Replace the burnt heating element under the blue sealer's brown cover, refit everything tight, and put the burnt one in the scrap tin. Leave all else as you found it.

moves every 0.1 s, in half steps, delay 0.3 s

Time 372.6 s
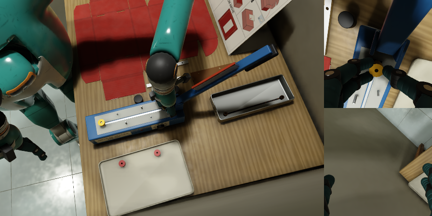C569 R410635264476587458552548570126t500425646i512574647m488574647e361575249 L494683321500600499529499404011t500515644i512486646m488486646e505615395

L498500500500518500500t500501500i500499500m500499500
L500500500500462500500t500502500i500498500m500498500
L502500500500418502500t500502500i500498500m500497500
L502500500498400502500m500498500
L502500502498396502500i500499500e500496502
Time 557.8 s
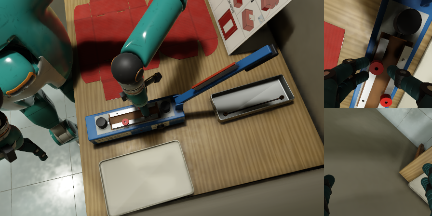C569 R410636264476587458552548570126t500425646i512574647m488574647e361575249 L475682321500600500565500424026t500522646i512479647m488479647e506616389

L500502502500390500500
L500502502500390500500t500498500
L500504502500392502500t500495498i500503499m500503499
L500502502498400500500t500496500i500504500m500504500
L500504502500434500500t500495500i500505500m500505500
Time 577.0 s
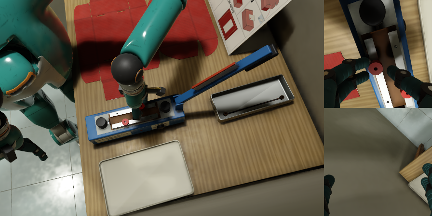C569 R410636264476587458552548570126t500425646i512574647m488574647e361575249 L474682321500600500500500400025t500522645i512479646m488480646e506614388

L502500502498392502500
L502500502500392500500
L500500502500392500500
L500502502500392502500e500500502
L500502504500390502500t500498500i500502500m500502500
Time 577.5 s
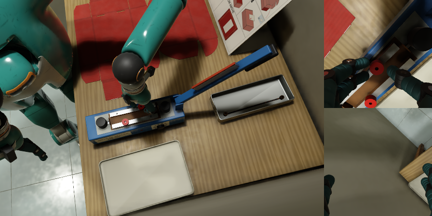C569 R410636264476587458552548570126t500425646i512574647m488574647e361575249 L475682321500600499590500456025t500522645i512479646m488480646e506615389

L500502502500390502500t500497499i500501500
L498502502500398500500t500498500i500502500m500503500
L498504502500436500500t500496500i500503500m500504500
L500504500500474500500i500503501m500504500
Lt500496500i500503500m500505500
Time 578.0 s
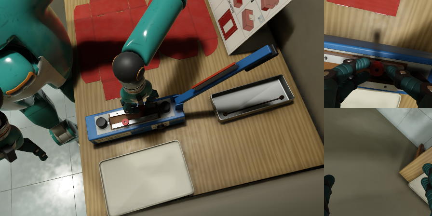C569 R410636264476587458552548570126t500425646i512574647m488574647e361575249 L475682321500600499589501545023t500520645i512480646m488481646e506615390

Lt500501500i500504500m500505500
Li500505500m500499500
Lm500499499
L500500500500508500500t500498499i500501499m500503499
L502500500500544500500t500493498i500504498m500507498
L502500498500586500500t500492498i500505498m500508498
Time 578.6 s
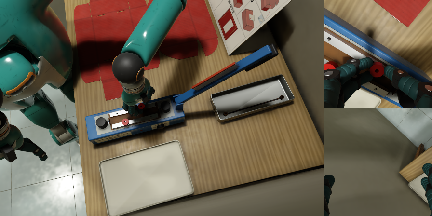C569 R410636264476587458552548570126t500425646i512574647m488574647e361575249 L475683322500600500572500569016t500518645i512485647m488485647e506616390

L502500498500606500500t500492498i500505498e500490496
L500500498500608498500t500492497i500507498m500507498
L500500498500608498500t500490496i500508497m500508497
L500500498500608498500t500490496m500510497
L500500498500608500500t500488495i500509496m500510496
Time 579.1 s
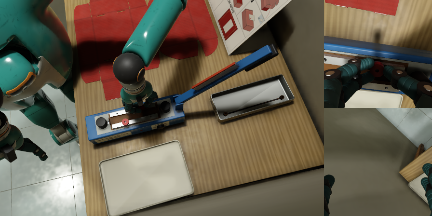C569 R410636264476587458552548570126t500425646i512574647m488574647e361575249 L475683321499600500599501513012t500515645i512486646m488487646e506615389

L498500496500610500500
L498500496500610498500t500487495i500510497m500511496e500492494
L498500498500608498500t500486494i500511496m500512495
L498500498500608498500t500485494i500512496m500513495
L498500498500608500500i500512495
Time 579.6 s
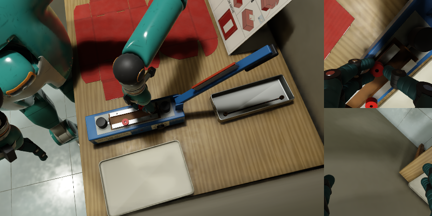C569 R410636264476587458552548570126t500425646i512574647m488574647e361575249 L475683321499600500564500423010t500515645i512487646m488488646e506615389

L496500498500610500500t500486494
L496500498500610498500
L496500500500610498500e502490498
L496500500500610500500
L496500500500608500500
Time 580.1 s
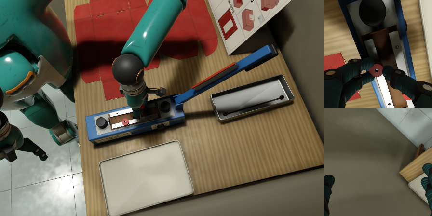C569 R410636264476587458552548570126t500425646i512574647m488574647e361575249 L474683321499600500479500402010t500514645i512487646m488488646e506614388

L496500500500608500500
L496500500500608500500
L498500500500610500500
L498500500500610500500
L498500502500608500500e500490502
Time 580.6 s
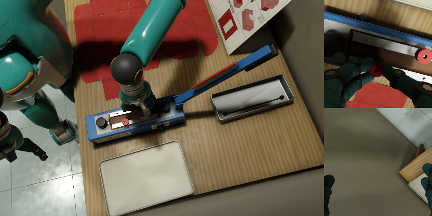C569 R410636264476587458552548570126t500425646i512574647m488574647e361575249 L474683321500600500403500476010t500514645i512487646m488488646e506613388

L498500502500610500500
L498500502500610500500
L498500500500610500500
L500500500500610500500
L500500500500610500500
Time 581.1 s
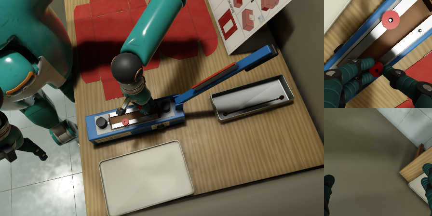C569 R410636264476587458552548570126t500425646i512574647m488574647e361575249 L474683322500600500429500570010t500514645i512487646m488488646e506611388

L500500500500602500500t500489496i500509497m500510496e500490500
L498500500500564500500t500496499i500503499m500503499
L500500500500500500500t500501500i500499500m500498500
Lt500501499i500499499m500497500
Lt500502499i500498499m500496500
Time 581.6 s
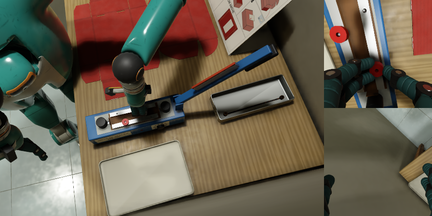C569 R410636264476587458552548570126t500425646i512574647m488574647e361575249 L475683322500600499515501599011t500515645i512486646m488489646e506610389

Lt500503500i500496500m500495500
Lt500505500i500495500m500492500
hold
Lt500502500m500496500
Lm500499500
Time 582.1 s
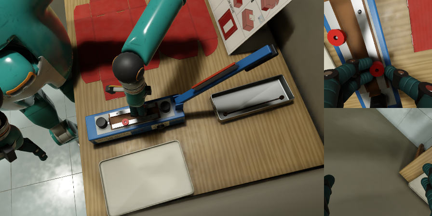C569 R410636264476587458552548570126t500425646i512574647m488574647e361575249 L475683322500600499509501600019t500519645i512483646m488484646e506610389

Li500499501
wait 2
L498496500
L496494502500492500500
L496494502500454500500
L498498500500414500500
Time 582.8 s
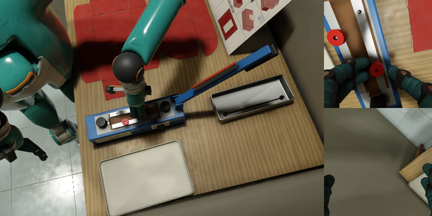C569 R410636264476587458552548570126t500425646i512574647m488574647e361575249 L475683322500600499509501600026t500522645i512479647m488479646e506610389

L498500498500396500500
L498500498500392500500t500498501i500502500m500502501
L498500498500390500500t500497500i500504499m500503500
L500502498498398500500t500498500i500502500m500502500
L500504498498436500500
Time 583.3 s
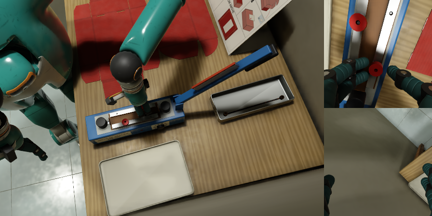C569 R410636264476587458552548570126t500425646i512574647m488574647e361575249 L474682322500600500440500580025t500521645i512479647m488479647e506611388

L500504500
L500504500
hold
hold
Lt500496500i500505500m500504500
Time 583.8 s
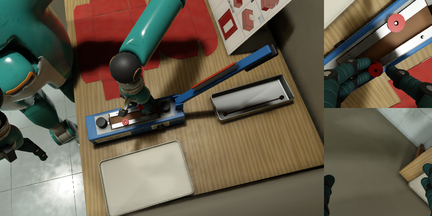C569 R410636264476587458552548570126t500425646i512574647m488574647e361575249 L474683322501600500410501543022t500520645i512481647m488481647e506612388

Lm500505500
Lt500496500i500506500m500505500
Lt500496500i500500499m500501500
Lt500498499i500503499m500503499
Lt500492497i500508497m500508497
Lt500486494i500514495m500513495
Lt500484493i500515495m500514495
Lm500514495
hold
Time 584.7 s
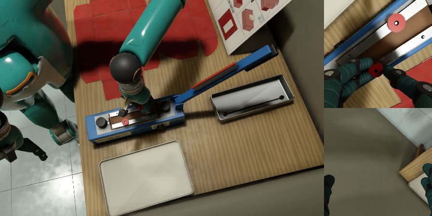C569 R410636264476587458552548570126t500425646i512574647m488574647e361575249 L474683322501600500410501543011t500514645i512486646m488485646e506612388

hold
L500498502500538500500
L500498502502576500500e500490500
L500500502502592500500
L500500500500592500500t500487494i500512495m500511496
L500500500500594500500t500485493i500514494
L500500500500488500500i500515494
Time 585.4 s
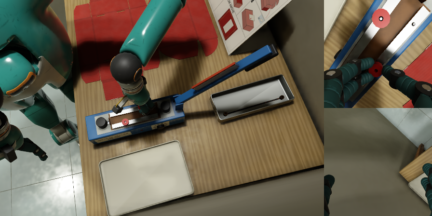C569 R410636264476587458552548570126t500425646i512574647m488574647e361575249 L474683322501600500437500578010t500514645i512486647m488488646e506611388

hold
hold
hold
hold
L496500498t500487494i500512495m500508496
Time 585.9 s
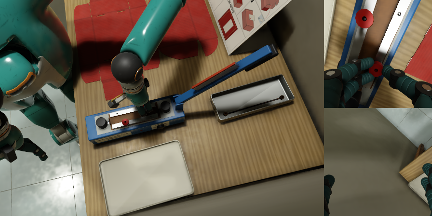C569 R410636264476587458552548570126t500425646i512574647m488574647e361575249 L474683322500600500447500585010t500514645i512486647m488488646e506611389

L496500498500508500500t500486494i500513495m500510496
L496500500500546500500t500485493i500514494m500511495
L498500500502584500500t500483492i500515494m500512495
L498500500502604500500i500516493
L496500498500602502500i500518493m500510496e500492498
L492500498500568502500i500520492m500506498
Li500521491m500503499
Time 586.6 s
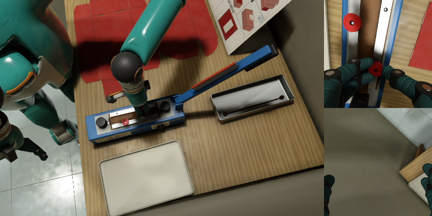C569 R410636264476587458552548570126t500425646i512574647m488574647e361575249 L475683322501600500484500599010t500513645i512484647m488490645e506611389

Li500523491m500500499
hold
L498500500500500500500i500524490m500497501
hold
hold
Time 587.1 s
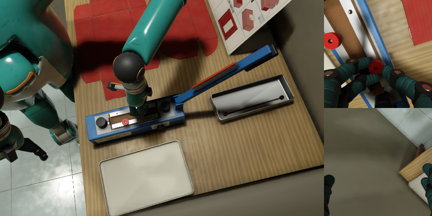C569 R410636264476587458552548570126t500425646i512574647m488574647e361575249 L476683322501600500522500597007t500513645i512482648m488496643e506610389

hold
L500500500500500500500i500524489m500496502
hold
hold
hold
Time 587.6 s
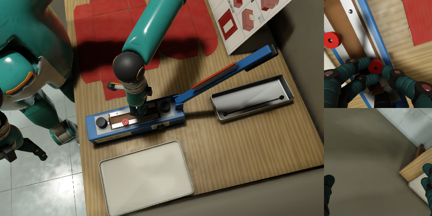C569 R410636264476587458552548570126t500425646i512574647m488574647e361575249 L476683322501600499521501598007t500513645i512482648m488495643e506610389

hold
Lt500492497i500512496m500498501
Lt500501500i500500501m500499500
Lt500502500i500498500m500498500
Lt500503500i500497500m500497501
Lt500503500i500497499m500495501
Lt500504500i500497499m500489502
Lt500504500i500499499m500485503
Li500502499m500483504
Lt500502500
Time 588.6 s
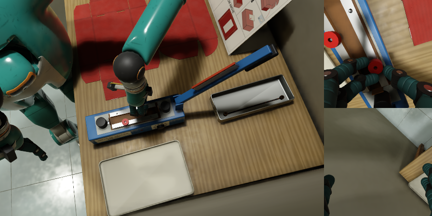C569 R410636264476587458552548570126t500425646i512574647m488574647e361575249 L476683322501600499521500598014t500517645i512478648m488494643e506610389

Lm500497501
Lm500502500
hold
hold
L494484500502502502500
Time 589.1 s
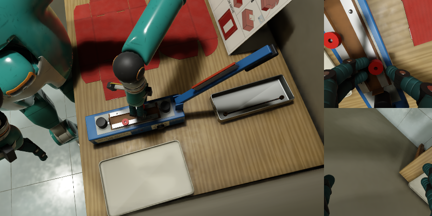C569 R410636264476587458552548570126t500425646i512574647m488574647e361575249 L476683322501600499521500598025t500521645i512479647m488478647e506610389

L490466500502498502500t500505501i500496500m500496500
L490446499500488502500t500514501i500487500m500487500
L492432496500482502500t500521500i500479500m500479500
L484420491500478500500t500523500i500477500m500477500
L469416486502474500500
L457424478502474502500
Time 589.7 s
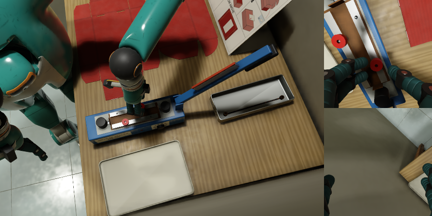C569 R410636264476587458552548570126t500425646i512574647m488574647e361575249 L474675322500600500516500599040t500529646i512472647m488472647e505606389

L449434473500476502500
L451444474500480500500e495476446
L455452478500482500500e494476450
L463462482500484502500e492480458
L469470486500488502500
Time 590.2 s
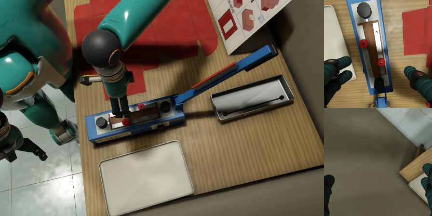C569 R410636264476587458552548570126t500425646i512574647m488574647e361575249 L465656317499600500496500600079t500548646i512453647m488453647e505600381

L477476489500492500500
L486482491500494500500
L492492494
hold
L500500500
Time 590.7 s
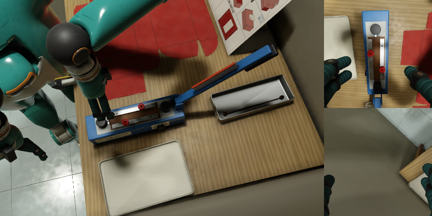C569 R410636264476587458552548570126t500425646i512574647m488574647e361575249 L456646313500600500483500598079t500549646i512452647m488453647e503595370

hold
hold
hold
hold
hold
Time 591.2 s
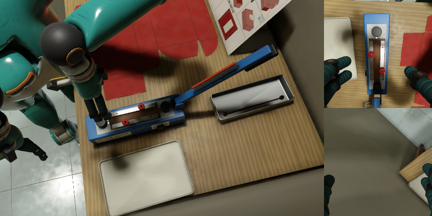C569 R410636264476587458552548570126t500425646i512574647m488574647e361575249 L455645312499600501481499598079t500549646i512452647m488453647e503595369

hold
hold
hold
hold
hold
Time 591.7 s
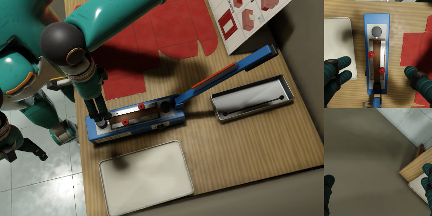C569 R410636264476587458552548570126t500425646i512574647m488574647e361575249 L455645312499600500481499598079t500549646i512452647m488453647e503595369

done
